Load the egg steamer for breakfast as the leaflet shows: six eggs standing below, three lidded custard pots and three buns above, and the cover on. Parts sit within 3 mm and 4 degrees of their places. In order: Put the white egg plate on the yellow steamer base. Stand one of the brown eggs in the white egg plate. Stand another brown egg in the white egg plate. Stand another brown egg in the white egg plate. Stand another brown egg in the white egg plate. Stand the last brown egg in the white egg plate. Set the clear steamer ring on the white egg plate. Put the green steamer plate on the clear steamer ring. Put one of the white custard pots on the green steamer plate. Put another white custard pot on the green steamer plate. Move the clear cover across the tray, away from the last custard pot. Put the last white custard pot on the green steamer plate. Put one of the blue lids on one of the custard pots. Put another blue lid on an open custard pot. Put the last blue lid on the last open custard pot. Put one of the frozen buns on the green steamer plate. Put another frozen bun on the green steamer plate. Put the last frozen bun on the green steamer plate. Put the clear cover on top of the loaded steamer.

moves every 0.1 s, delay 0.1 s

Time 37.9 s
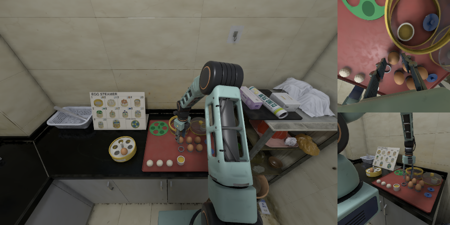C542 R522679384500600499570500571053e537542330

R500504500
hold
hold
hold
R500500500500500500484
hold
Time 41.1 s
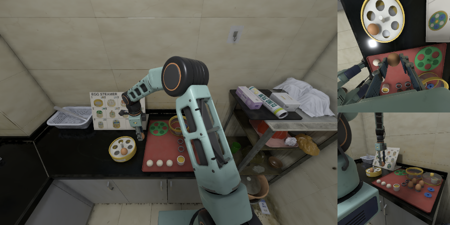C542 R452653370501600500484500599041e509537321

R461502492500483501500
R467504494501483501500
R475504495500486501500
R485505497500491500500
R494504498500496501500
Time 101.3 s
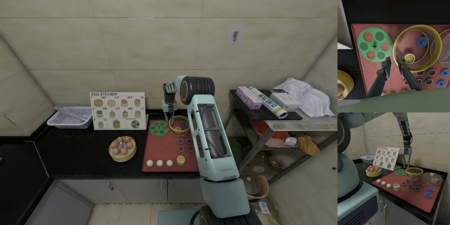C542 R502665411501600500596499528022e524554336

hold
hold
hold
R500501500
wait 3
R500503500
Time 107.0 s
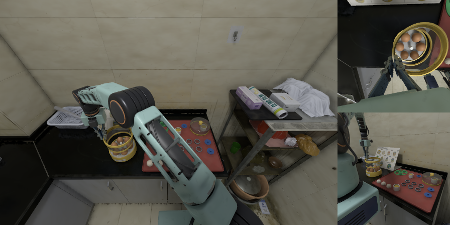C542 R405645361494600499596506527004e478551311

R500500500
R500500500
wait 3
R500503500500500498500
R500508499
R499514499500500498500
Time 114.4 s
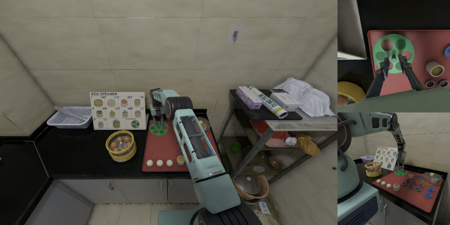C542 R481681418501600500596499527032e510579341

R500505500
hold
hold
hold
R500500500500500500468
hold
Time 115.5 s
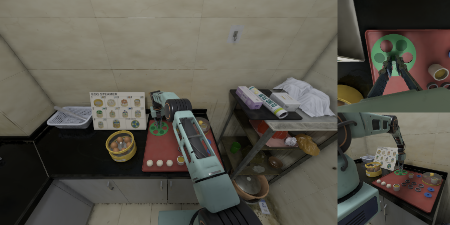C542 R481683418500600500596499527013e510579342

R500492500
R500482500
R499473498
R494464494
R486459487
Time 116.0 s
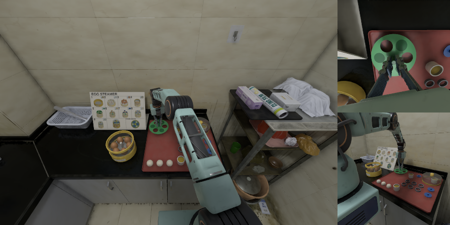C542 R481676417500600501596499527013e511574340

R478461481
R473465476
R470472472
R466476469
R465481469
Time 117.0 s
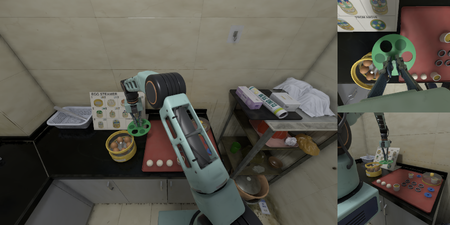C542 R448648388501600501596499527013e498546323

R462500466
R465504468
R469506473
R475508478
R483508484
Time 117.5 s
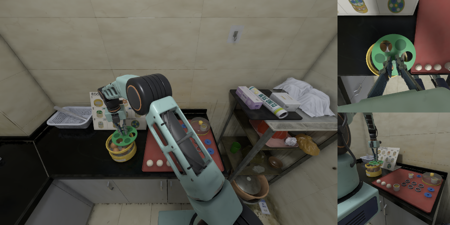C542 R428649370501600500596499527013e486545314

R490506490
R495502495
R498501498
R499500500
hold
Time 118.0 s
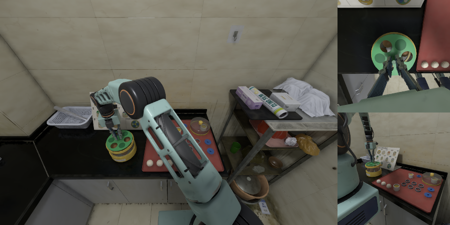C542 R424651366500600500596500527013e484545313

hold
hold
R500500500
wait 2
R501503500500503500500
R501506500500505500500
R500507500500504500500
R500507500500503500500
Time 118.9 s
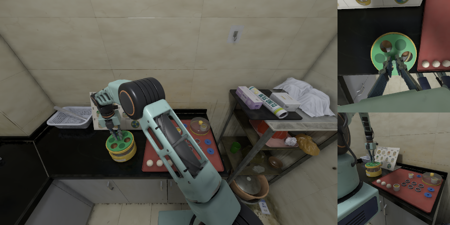C542 R424652366500600500597500523013e484546314

R500507500
R500506500
hold
hold
hold
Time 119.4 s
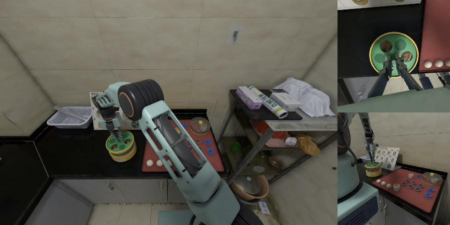C542 R424655366500600500598500520013e483547314

R500500500500500500513
hold
hold
hold
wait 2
R500497500
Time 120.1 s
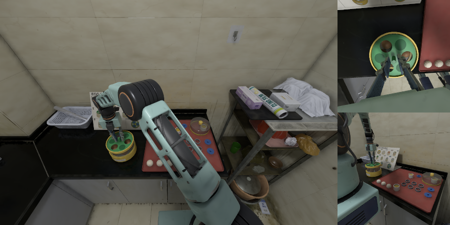C542 R424655366500600500598500520026e483547314

R500492500
R500485500
R500478500
R505477499
R514481497
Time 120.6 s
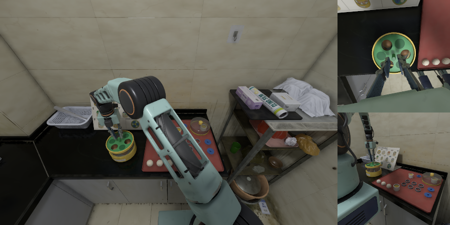C542 R424648366500600500598500520026e485545313

R526489495500499500533
R538499492
R546507490
R549512490499499500500e528480497
R549514490e526483498
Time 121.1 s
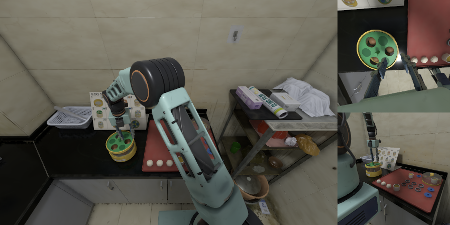C542 R442646362500600501598500521056e495532309

R549515490499499499500e523485497
R548515489e521488497
R547516490500499499500
R548517490
R548517489499499500500
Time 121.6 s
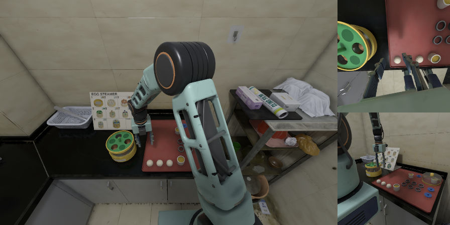C542 R471656356500600500597500523059e510524307

R548517490
R548517490500499500500
R548517490500499499500
R548517490
R547517490500499499500
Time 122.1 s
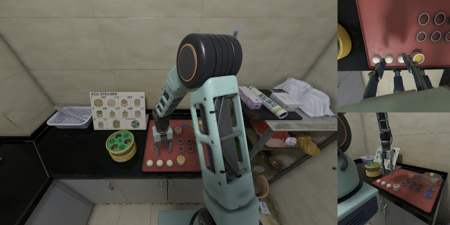C542 R498665350500600500597500525059e521522308

R545516490500499500500
R540513491500499500500
R534511493
R523507495
R514504496
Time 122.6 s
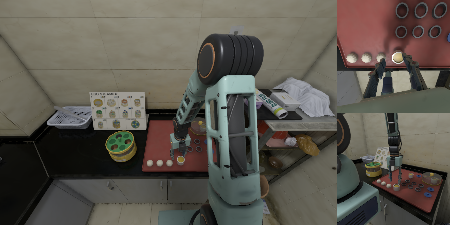C542 R518672346500600500596500527059e531523311

R507502498
R504501500
R502500500499499500500
hold
R499500500500500500500
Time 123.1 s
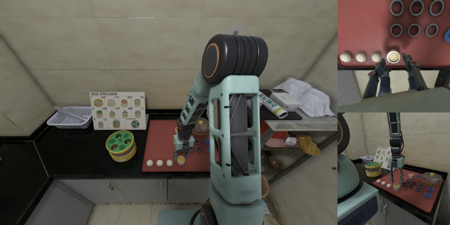C542 R520673345500600499596500527059e532523311

hold
R500500500
hold
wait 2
R500505500
R500510500
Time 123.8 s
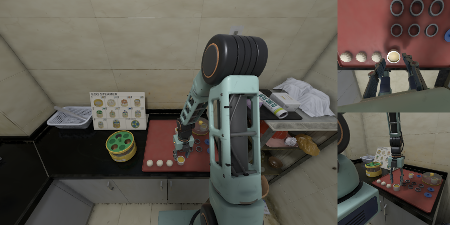C542 R520673345500600500596500527059e532523312

R500515500
R500518500
R501515500
R501509500
hold
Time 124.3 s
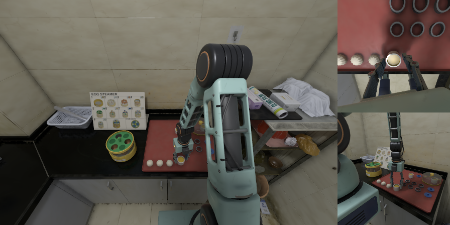C542 R520681345500600499596500527059e530528317

R499501500
hold
hold
hold
R500500499500500500460
R500500500500500500460
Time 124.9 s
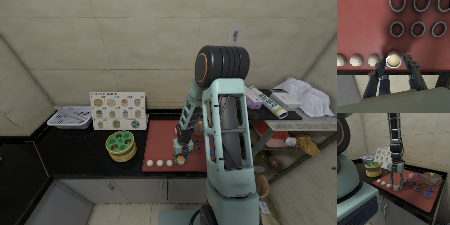C542 R520681345500600500596500527059e530529318

R500500500500500500460
R500500500500500500460
R500500500500500500490
R500500500500500500490
R500497500500500500490
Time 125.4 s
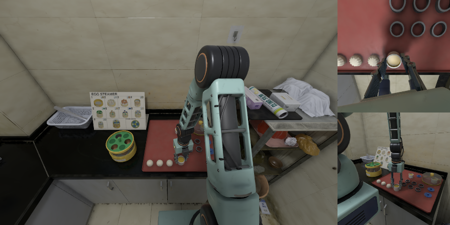C542 R520681345500600500596500527047e530528318

R500492500
R498483501
R494475502
R484469505
R470469509500498500500
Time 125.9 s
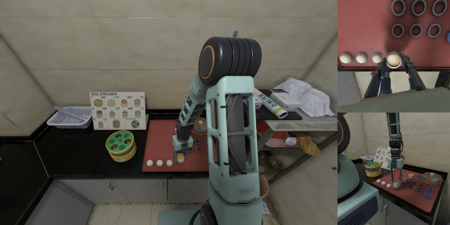C542 R516671346500600500596500527047e530522310

R460472512500497500500
R457474513500497500500
R455476514500497500500
R454477514500497500500
R454480514500496500500
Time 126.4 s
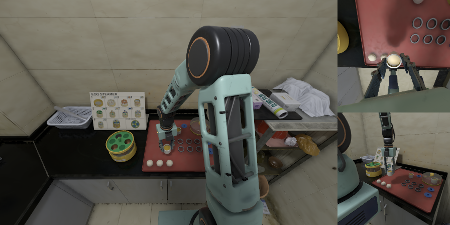C542 R496658353500600500595500532047e523519305

R453480515500496501500
R454482514500497501500
R453484514500497500500
R451484515500496500500
R451486515500496500500
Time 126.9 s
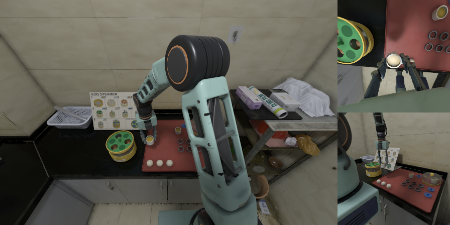C542 R470648360501600499592500538047e514522307

R452487515501497501500
R451488515501497501500
R451491515501496501500
R451493515500496501500
R452495514500497501500
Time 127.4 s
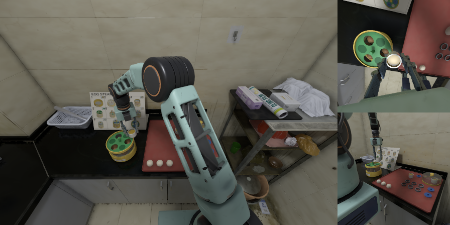C542 R440641369501600499589500545047e498536314

R453498514501497501500
R457501513501496500500
R465505511501497500500
R475505508501498501500
R485503505
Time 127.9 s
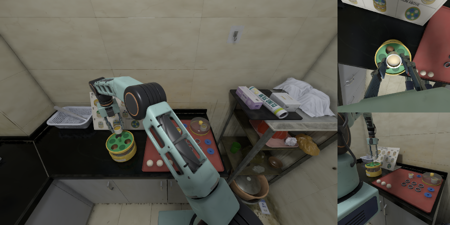C542 R420642375501600499587500550047e483554318

R493502503501499501500
R497501502
hold
hold
R500500500
hold
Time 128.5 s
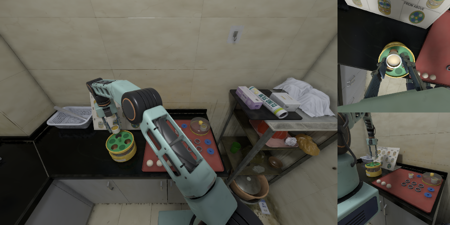C542 R418642376500600500586500551047e482556319

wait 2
R500505500
R500512500
R500521500
R500525500
R500522500
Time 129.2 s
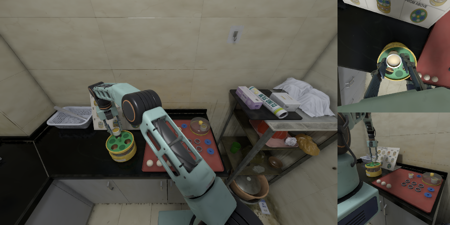C542 R418649376500600500586500551047e481558319

R500515500
R500511500
R500508500
hold
hold
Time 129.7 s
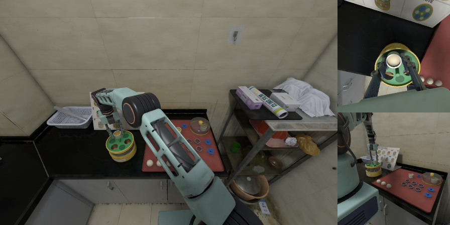C542 R417656376500600500586500551047e481561321

hold
R500500500
hold
R500499500
R500500500500500500510
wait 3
R500498500
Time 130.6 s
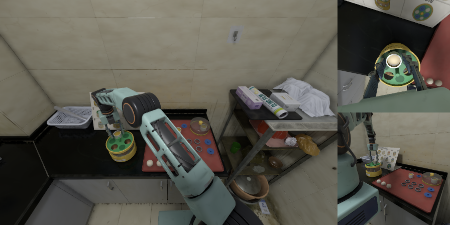C542 R417656376500600500586500551057e481561320

R500494500
R500488500
R500480500
R502475501
R512479504
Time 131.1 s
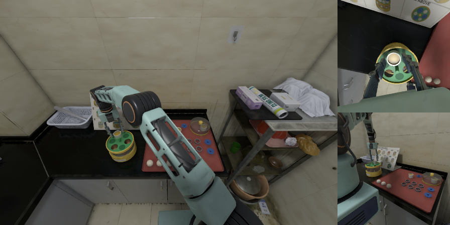C542 R418649376500600500586500551057e482557319

R523485507500500500503
R537497511e526481508
R546505514e531481509
R551511515
R551513514
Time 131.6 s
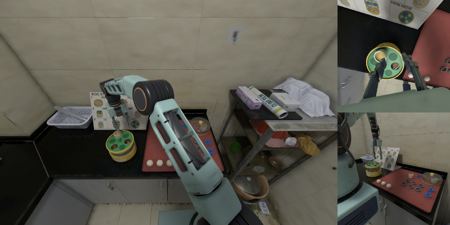C542 R435646382500600500586500551057e495547322

R550514514
R551515515
R551516515
R550517515499499500500
R550517515
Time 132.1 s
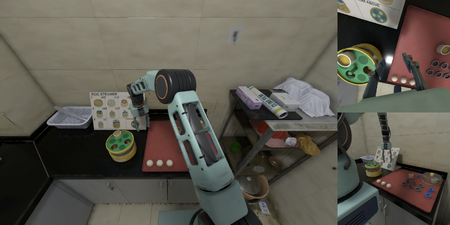C542 R463654390500600500586500551060e510544327

R549517515
R550517515
R550517514
R549516514
R548516515
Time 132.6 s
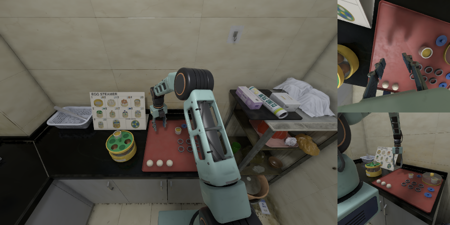C542 R490664398500600499586501552060e523547332

R548516514
R546515514
R540512512
R532510509
R520506506
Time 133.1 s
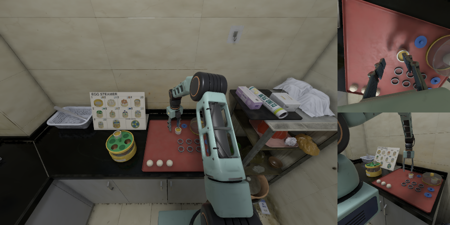C542 R514672405499600499586501551060e534552336

R512503504
R505501502
R502500500
hold
R500500500
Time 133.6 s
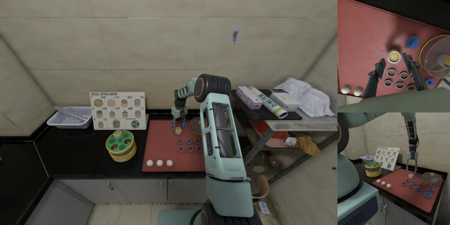C542 R519673406500600499586500551060e536553336

hold
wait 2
R500505500
R501510500
R501516500
R500518500
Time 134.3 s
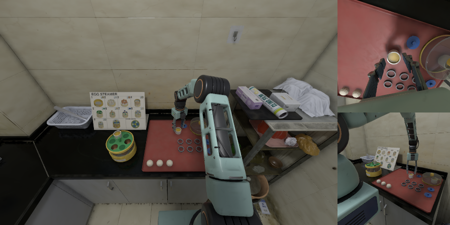C542 R519677406500600499586500551060e536556337

R499515500
R500509500
hold
hold
hold
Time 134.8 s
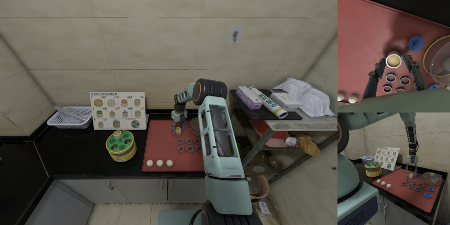C542 R519681406500600499586500551060e535558339

R500500500500500500460
R500500500500500500460
R500500500500500500460
R500500500500500500460
R500500500500500500490
R500500500500500500490
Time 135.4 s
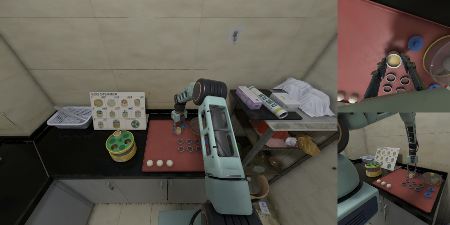C542 R519681406500600499586500551047e535558339

R500497500500500500490
R500492500
R498484499500499500500
R494476498
R485472493500497500500
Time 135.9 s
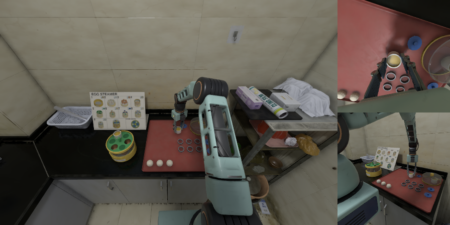C542 R519677406500600500585500552047e535554337

R472472487500494500500
R464475483500491500500
R460477481500488500500
R458478480499486500500e487484489
R457480479499486500500e487487490
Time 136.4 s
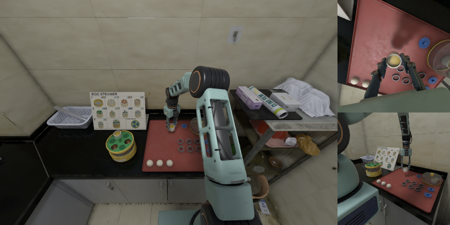C542 R501662398500600500576500565047e528542330

R457482479500486500500
R456483479500486500500
R457483479499486500500
R456484479499486500500
R456484480500487500500
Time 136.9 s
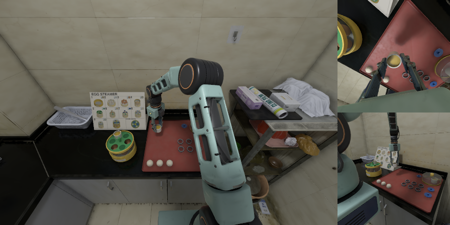C542 R480654387500600500558500582047e521538325

R457485480500487500500
R456485479500486500500
R456487479500486500500
R455488479500486501500
R458490480500486501500
